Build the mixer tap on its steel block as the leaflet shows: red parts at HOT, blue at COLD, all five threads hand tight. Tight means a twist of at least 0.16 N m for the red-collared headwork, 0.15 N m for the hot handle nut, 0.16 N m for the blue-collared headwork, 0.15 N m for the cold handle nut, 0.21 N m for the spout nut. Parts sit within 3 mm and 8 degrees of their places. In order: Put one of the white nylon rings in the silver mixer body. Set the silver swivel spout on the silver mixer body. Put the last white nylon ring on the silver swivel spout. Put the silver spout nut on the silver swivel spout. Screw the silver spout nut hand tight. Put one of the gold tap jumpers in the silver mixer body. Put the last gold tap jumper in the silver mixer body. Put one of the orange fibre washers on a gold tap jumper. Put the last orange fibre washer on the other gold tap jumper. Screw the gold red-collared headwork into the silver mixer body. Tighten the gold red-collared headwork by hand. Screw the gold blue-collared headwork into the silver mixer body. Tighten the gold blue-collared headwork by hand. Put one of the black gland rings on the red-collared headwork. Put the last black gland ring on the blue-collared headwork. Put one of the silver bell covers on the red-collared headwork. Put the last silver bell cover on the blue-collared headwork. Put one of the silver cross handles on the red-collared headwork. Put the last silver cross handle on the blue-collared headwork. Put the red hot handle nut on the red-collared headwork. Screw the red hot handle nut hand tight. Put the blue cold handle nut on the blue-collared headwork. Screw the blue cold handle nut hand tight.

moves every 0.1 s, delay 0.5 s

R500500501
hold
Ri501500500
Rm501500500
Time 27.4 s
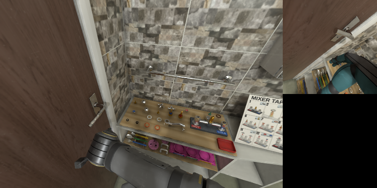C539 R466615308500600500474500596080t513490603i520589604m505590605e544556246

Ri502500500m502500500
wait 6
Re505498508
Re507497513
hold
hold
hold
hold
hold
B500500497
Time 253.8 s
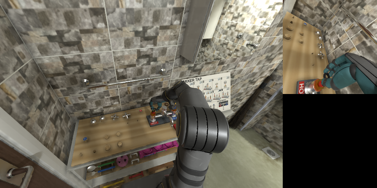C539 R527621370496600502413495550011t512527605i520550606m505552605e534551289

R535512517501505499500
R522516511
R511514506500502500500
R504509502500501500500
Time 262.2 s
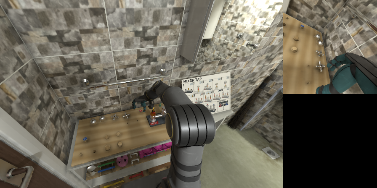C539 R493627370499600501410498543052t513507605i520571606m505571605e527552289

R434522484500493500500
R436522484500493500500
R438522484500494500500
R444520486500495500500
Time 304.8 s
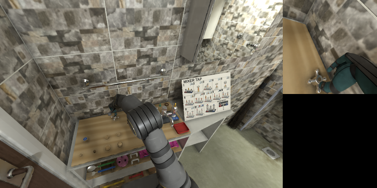C539 R454648382500600500434500575018t513518604i513561605m505537562e504565302

hold
R501504500
hold
hold
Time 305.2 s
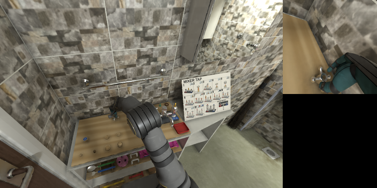C539 R454655382500600500435500576018t513518604i513561605m505537562e503567304

hold
Rt500502500i500498500
Rt500505500i500495500
hold
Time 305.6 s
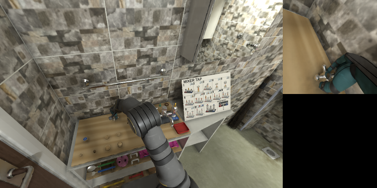C539 R454657382500600500435500576018t513518604i513561605m505537562e503568305

Rt500504500i500495500
Rt500504500i500495500
Ri500495500
Rt500504500i500499500
Rt500503499i500496499
Rt500507498i501491497m500500498
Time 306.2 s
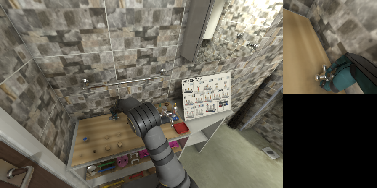C539 R454657382500600500435500576011t513523604i513556605m505537562e503568305

Rt501511497i502487496m500500497
R501498500t501511497
R501493500t501512496m500500497
R502486501
R507477501500499501500t501508498i501492498m500500497
R515470501500497501500t500505499i500495499
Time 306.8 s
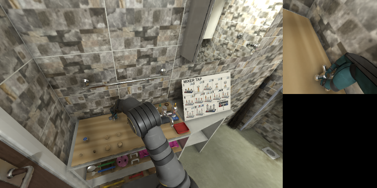C539 R454657382500600500435500576008t513524604i513554605m505537561e503568305

R529466501500495500500i501495499m500500497
R541464501499494500500t500506498i501493498
R553464503499493500500t501508498i502492498
R560466503500492500500t501509498i501490497m500501498
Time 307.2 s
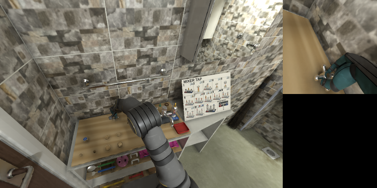C539 R454655382500600500435500576007t513525604i513553605m506537558e504566304

R564469503500491500500t501510498i501490497
R566471503500491500500t501511497i501488496
R568473503499491500500t501512496i502488496e522492491
R568474503500491500500
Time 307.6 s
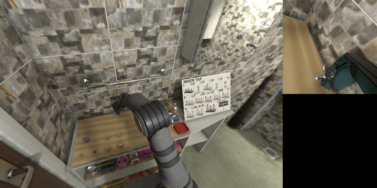C539 R464644382500600500431500572008t513524604i513554605m506537555e513560301

R568475503500491500500
R569474503500491500500t501512497
R569475503499491499500
R569475503499491499500
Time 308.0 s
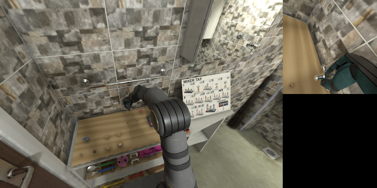C539 R487633383500600500423499564008t513525604i513553605m506538553e523556297

R568476503500491500500
R569476503500491500500
R569477503500491500500
R569480503500491500500
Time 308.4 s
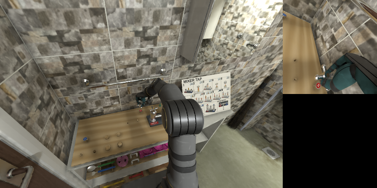C539 R506625384500600501418499557008t513525604i513553605m506538553e529555297

R568486503500492500500
R564493503500492500500
R554505503500493500500
R543515502500494500500
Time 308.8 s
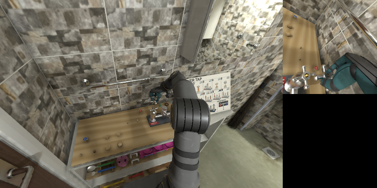C539 R529617384500600501413499548008t513525604i513553605m506538553e535557300

R527521501
R514520501
R505514500
hold
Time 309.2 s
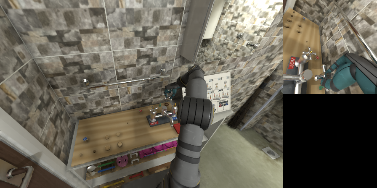C539 R551613385500600501408499540008t513525604i513553605m506538553e543563308

R500502500500500499500
R500500500
hold
hold
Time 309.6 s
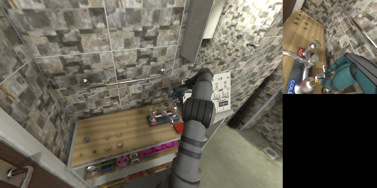C539 R559619385499600501407499536008t513525604i513553605m506538553e547567311

hold
hold
R499500500
hold
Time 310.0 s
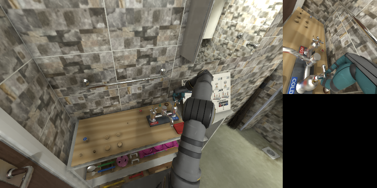C539 R560620385500600501407500536008t513525604i513553605m506538553e547567311

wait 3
R499501501
R499503502500501500500
R499505502
R500506501
R500507500
R500507500
R500507500
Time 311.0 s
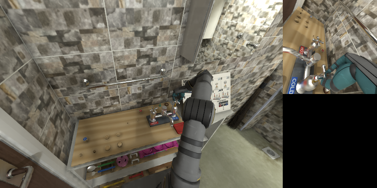C539 R559621386500600501407500536008t513525604i513553605m506538553e547567311

R500507500
R500507500
R500507500
R500507500
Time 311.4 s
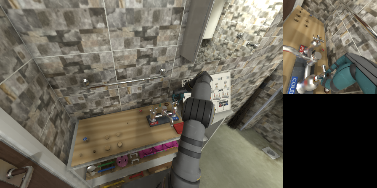C539 R559623386500600501407500537008t513525604i513553605m506538553e547567311

R500507500
R500507500
R500507500
R500507500
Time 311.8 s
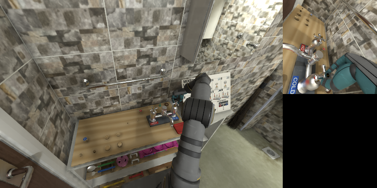C539 R559626386500600501407500537008t513525604i513553605m506538553e547567312

R500507500
hold
hold
hold
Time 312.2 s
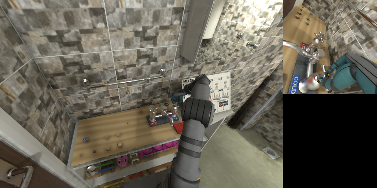C539 R559628386500600501407500537008t513525604i513553605m506538553e547568312

Rt501509498i501492498
Rt500503499i500497499
R500499500t500499500i500501500
R500498500t500499500i500501500
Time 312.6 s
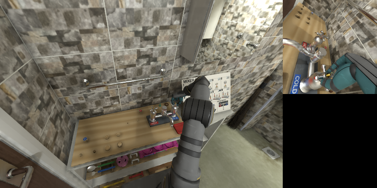C539 R559630386500600501407500537008t513525604i513553605m506538553e547568312

Rt500498500i500502500
R500496501t500498500i500502500
R500492501t500495500i500505500m500500501
R500488500t500496500m500499504
R500482500m500498506
R500478500m500499506
R500482500m500500505
